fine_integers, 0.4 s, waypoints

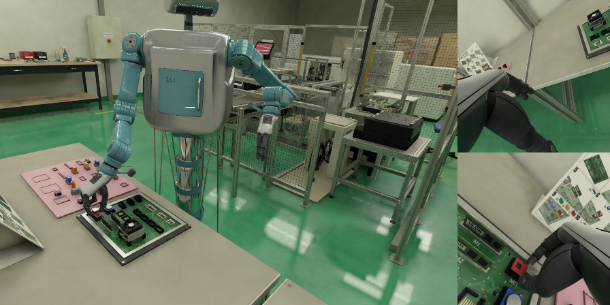R 523 -164 28, 3 -2 -100, 85 -53 4, 11, tips 15 28 124, 16 64 126, 7 45 62. L 256 376 229, 0 0 -100, -100 0 0, 96, tips 15 12 123, 21 -106 124, 4 -106 125. Base. Camera 1259 428 622, -91 -16 -38, -20 98 6
52281,-16358,2781,27189,15093,314,1141,1510,2807,12428,1645,6360,12584,679,4536,6241,25645,37636,22940,22199,-22215,10,9600,1514,1196,12310,2122,-10564,12425,412,-10618,12530,0,0,0

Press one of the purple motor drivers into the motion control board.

52282,-16351,4294,27188,15092,318,1076,1528,2835,12428,1598,6510,12583,581,4412,7215,25646,37640,22935,22198,-22218,13,9600,1514,1196,12310,2121,-10564,12425,412,-10618,12530,-3,1,0
